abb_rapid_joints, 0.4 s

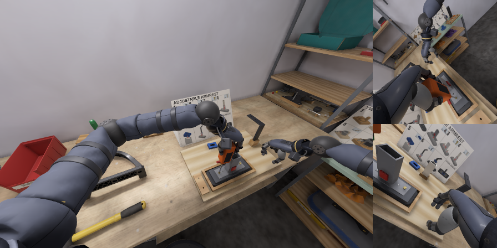R joints 90 73 -109 100 88 -34 -3, 536 -350 120, 0 0 -100, 86 50 0, 38, tips 15 20 124, 24 73 126, 6 74 125, -10 40 66, -21 39 60. L joints 76 14 -74 102 70 -69 15, 453 -115 236, 0 0 -100, -33 94 0, 35, tips 15 -21 124, 21 -71 125, 4 -71 125, -13 -70 121, -28 -67 109. Torso joints 806. Base. Head 7 41. Camera 133 11 646, 75 10 -66, 13 -99 0
T_ROB_R: MoveAbsJ [89.6,72.6,-109.3,100.1,88.1,-33.7,-3.2], vmax, fine, tool0;
T_ROB_R: g_MoveTo 38.1;
T_ROB_R: Set_thumb [15.2,20.4,124.3];
T_ROB_R: Set_index [23.9,73.3,125.6];
T_ROB_R: Set_middle [6.1,73.6,125.3];
T_ROB_R: Set_ring [-9.8,39.9,66.3];
T_ROB_R: Set_little [-21.4,39.2,60.1];
T_ROB_L: MoveAbsJ [76.1,14.1,-73.8,102.4,69.9,-69.0,15.1], vmax, fine, tool0;
T_ROB_L: g_MoveTo 35.4;
T_ROB_L: Set_thumb [15.0,-20.6,124.2];
T_ROB_L: Set_index [20.6,-70.8,125.2];
T_ROB_L: Set_middle [4.0,-71.2,125.1];
T_ROB_L: Set_ring [-13.3,-70.4,121.3];
T_ROB_L: Set_little [-27.9,-67.0,109.3];
Set_torso [806.0];
Set_base [0.0,0.0,0.0];
Set_head [7.4,41.2];

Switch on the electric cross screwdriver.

T_ROB_R: MoveAbsJ [89.6,72.5,-109.3,99.8,88.3,-33.7,-3.4], vmax, fine, tool0;
T_ROB_R: g_MoveTo 37.8;
T_ROB_R: Set_thumb [15.1,20.9,124.3];
T_ROB_R: Set_index [23.9,73.7,125.5];
T_ROB_R: Set_middle [6.9,73.5,125.2];
T_ROB_R: Set_ring [-9.9,39.9,66.4];
T_ROB_R: Set_little [-21.2,39.2,60.2];
T_ROB_L: MoveAbsJ [75.5,14.2,-74.1,102.3,69.5,-68.6,14.8], vmax, fine, tool0;
T_ROB_L: g_MoveTo 20.8;
T_ROB_L: Set_thumb [18.6,-63.5,106.2];
T_ROB_L: Set_index [20.1,-46.5,117.2];
T_ROB_L: Set_middle [4.1,-57.4,120.4];
T_ROB_L: Set_ring [-11.7,-64.3,120.1];
T_ROB_L: Set_little [-27.9,-66.9,109.2];
Set_base [-0.1,0.0,0.0];
